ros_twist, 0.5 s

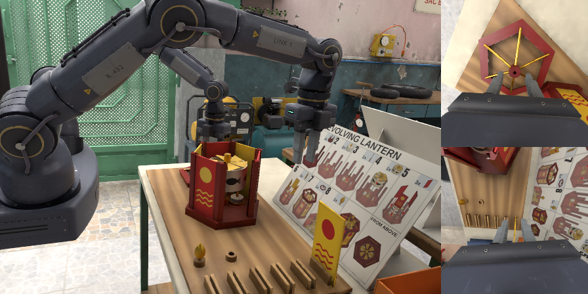R 618 -283 1004, 0 0 -100, 99 16 0, 28. L 552 151 857, 0 0 -100, 54 -84 -1, 48. Base. Camera 181 -894 1251, 34 89 -31, 94 -34 7

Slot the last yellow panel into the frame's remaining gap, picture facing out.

right_twist: {linear: {x: 0.020, y: -0.197, z: -0.057}, angular: {x: 0.00, y: 0.01, z: -0.28}}
right_gripper: {position: 0.028}
left_twist: {linear: {x: 0.000, y: -0.001, z: 0.000}, angular: {x: 0.00, y: 0.00, z: 0.00}}
left_gripper: {position: 0.048}
cmd_vel: {linear: {x: 0.000, y: 0.000}, angular: {z: 0.000}}
